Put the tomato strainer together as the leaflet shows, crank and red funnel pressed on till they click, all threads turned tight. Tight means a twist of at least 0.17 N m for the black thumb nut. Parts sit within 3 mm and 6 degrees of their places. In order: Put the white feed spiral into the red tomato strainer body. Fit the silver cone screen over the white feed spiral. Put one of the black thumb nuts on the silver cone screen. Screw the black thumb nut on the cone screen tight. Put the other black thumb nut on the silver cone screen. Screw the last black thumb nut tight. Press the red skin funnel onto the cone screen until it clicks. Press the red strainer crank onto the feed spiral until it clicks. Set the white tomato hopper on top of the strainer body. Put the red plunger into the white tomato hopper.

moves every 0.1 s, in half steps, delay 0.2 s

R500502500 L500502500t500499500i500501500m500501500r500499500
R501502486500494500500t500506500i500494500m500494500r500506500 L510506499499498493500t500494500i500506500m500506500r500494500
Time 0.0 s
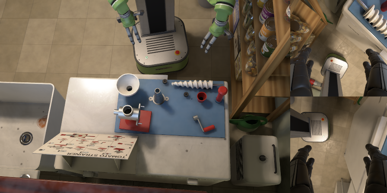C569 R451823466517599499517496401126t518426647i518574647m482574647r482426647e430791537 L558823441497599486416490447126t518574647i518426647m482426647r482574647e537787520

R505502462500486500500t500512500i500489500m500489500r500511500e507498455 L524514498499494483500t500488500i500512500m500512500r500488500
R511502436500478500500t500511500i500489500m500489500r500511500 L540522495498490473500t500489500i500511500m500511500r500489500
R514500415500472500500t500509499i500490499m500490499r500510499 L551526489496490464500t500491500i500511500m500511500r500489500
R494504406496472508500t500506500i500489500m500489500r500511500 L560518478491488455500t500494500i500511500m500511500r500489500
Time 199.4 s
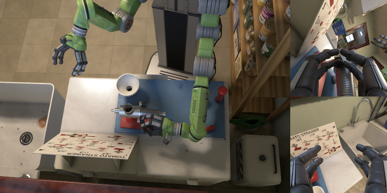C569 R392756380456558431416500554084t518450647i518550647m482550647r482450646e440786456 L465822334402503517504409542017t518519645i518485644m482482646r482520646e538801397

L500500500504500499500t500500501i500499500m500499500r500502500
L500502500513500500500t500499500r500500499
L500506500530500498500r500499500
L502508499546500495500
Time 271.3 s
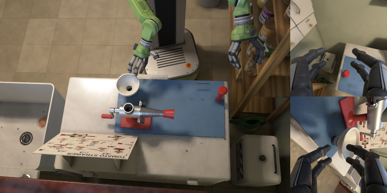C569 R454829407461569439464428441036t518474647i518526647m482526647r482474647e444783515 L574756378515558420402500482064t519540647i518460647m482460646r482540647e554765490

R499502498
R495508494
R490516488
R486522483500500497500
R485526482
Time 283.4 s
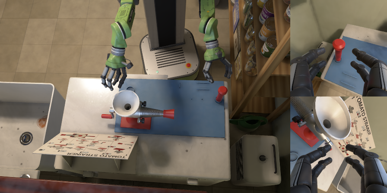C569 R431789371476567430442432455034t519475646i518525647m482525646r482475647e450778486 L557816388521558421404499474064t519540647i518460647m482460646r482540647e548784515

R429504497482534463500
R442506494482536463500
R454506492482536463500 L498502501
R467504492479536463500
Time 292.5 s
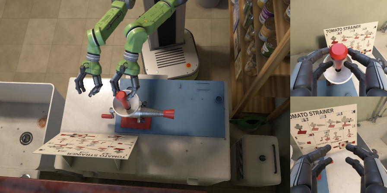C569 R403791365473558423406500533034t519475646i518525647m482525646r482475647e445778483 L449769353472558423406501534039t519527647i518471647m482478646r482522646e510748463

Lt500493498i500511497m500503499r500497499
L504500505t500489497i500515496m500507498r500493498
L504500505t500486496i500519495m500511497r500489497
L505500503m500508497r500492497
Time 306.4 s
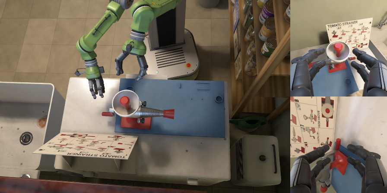C569 R408823375512568428489573567042t519471646i518529647m482529646r482471647e442779486 L456763373473560425406501535066t519541647i518459647m482459646r482541647e517756477

R495472541480468483500m500509500r500491500 L516470544
R493468548476462481500 L514474535
R493462553473458478500 L509482523
R491460555471454478500 L505492512
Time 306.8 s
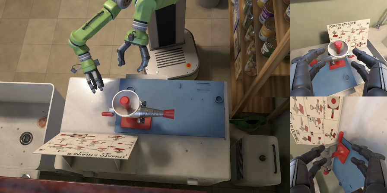C569 R408817382533557424485582555064t519459646i518540647m482540647r482460647e440779487 L459757381472559424406501535066t519541647i518459647m482459646r482541647e519757481

R490458556472454479500 L502500506
R482442557476456484500
R473424554482462494500
R461410541496480514500
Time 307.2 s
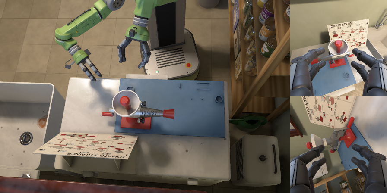C569 R406808394562535430484593532066t519459646i518541647m482541646r482459647e430777484 L460755383472559424406501535066t519541647i518459647m482459646r482541647e519757482

R454404526511498532500
R453406513521512543500e500460503
R456412503523520546500e506466500
R461424497523524543500e507470496
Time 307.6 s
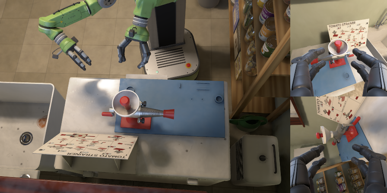C569 R397789401564544437468590531066t519459646i518541647m482541646r482459647e423768482 L460755383473560424406501535066t519541647i518459647m482459646r482541647e519757482

R465438493522528542500e512476492
R488482486520536530500
R515528477515542518500
R541570474507540502500
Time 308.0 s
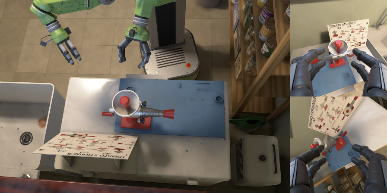C569 R388776400534570437451570552066t519459646i518541647m482541646r482459647e424762481 L460755383473560424406501535066t519541647i518459647m482459646r482541647e519757482

R555594475498536488500
R556604476494532484500
R551596480494528484500
R544582484494522487500
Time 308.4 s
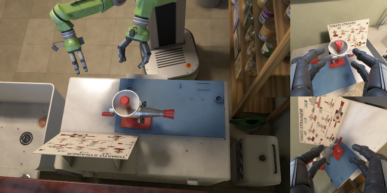C569 R396790394516573433469568566066t519459646i518541647m482541646r482459647e436771486 L460755383473560424406501535066t519541647i518459647m482459646r482541647e519757482

R538568486495518488500
R528550490495514491500
R520536493498510494500
R512518498
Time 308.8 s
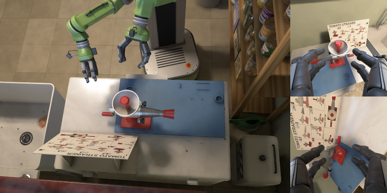C569 R404806390512569429486572568066t519459646i518541647m482541646r482459647e444778492 L460755383473560424406501535066t519541647i518459647m482459646r482541647e519757482

hold
hold
R501502502
hold
L500502500
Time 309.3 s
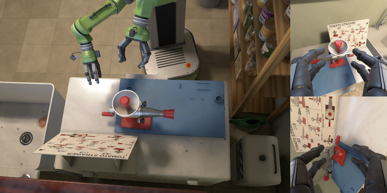C569 R406809390511569428489573568066t519459646i518541647m482541646r482459647e446780494 L460755383473559424406501535066t519541647i518459647m482459646r482541647e519757482

hold
hold
hold
hold
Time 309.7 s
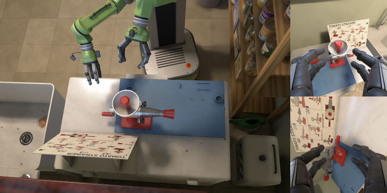C569 R406809389511569428489573568066t519459646i518541647m482541646r482459647e446780494 L460755383473560424406501535066t519541647i518459647m482459646r482541647e519757482

hold
hold
hold
hold
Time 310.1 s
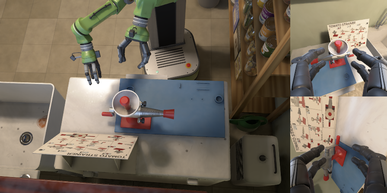C569 R406809389511569428489573568066t519459646i518541647m482541646r482459647e446780494 L460755383473559424406501535066t519541647i518459647m482459646r482541647e519757482

hold
hold
hold
hold
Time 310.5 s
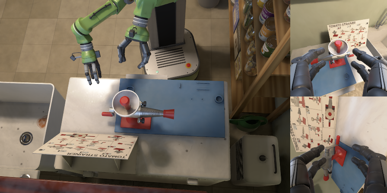C569 R406809389511569428489573568066t519459646i518541647m482541646r482459647e446780494 L460755383473559424406501535066t519541647i518459647m482459646r482541647e519757482

done
